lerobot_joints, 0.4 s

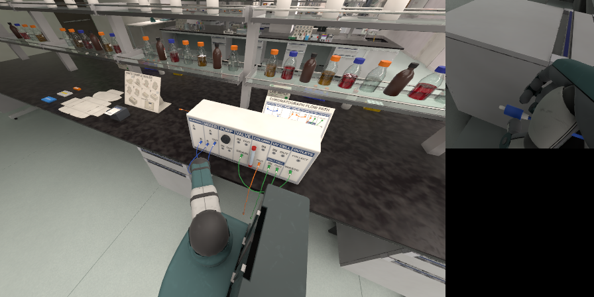R joints 53 103 101 -90 -69, 285 -345 517, -7 -85 -53, 100 -9 2, 15, tips 17 26 106, 17 68 108, 7 43 74. Torso joints 606. Base. Head -66 46. Camera -27 99 1559, 29 -64 -72, -91 -41 0
{"j1.pos": 53.3, "j2.pos": 103.1, "j3.pos": 101.4, "j4.pos": -90.2, "j5.pos": -68.5, "grip.pos": 16, "thumb_x.pos": 16.9, "thumb_y.pos": 25.9, "thumb_z.pos": 106.2, "index_x.pos": 17.2, "index_y.pos": 68.1, "index_z.pos": 107.8, "middle_x.pos": 6.6, "middle_y.pos": 43.4, "middle_z.pos": 74.4, "t1.pos": 606.0, "forward.pos": 0.0, "left.pos": 0.0, "turn_left.pos": 0.0, "pan.pos": -65.8, "tilt.pos": 45.7}

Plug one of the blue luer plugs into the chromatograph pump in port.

{"j1.pos": 54.1, "j2.pos": 102.8, "j3.pos": 100.7, "j4.pos": -89.1, "j5.pos": -68.7, "grip.pos": 11, "thumb_x.pos": 17.4, "thumb_y.pos": 29.5, "thumb_z.pos": 105.7, "index_x.pos": 17.5, "index_y.pos": 64.2, "index_z.pos": 107.1, "middle_x.pos": 6.6, "middle_y.pos": 43.7, "middle_z.pos": 74.0, "t1.pos": 605.9, "forward.pos": 0.0, "left.pos": 0.0, "turn_left.pos": 0.0, "pan.pos": -65.7, "tilt.pos": 45.7}
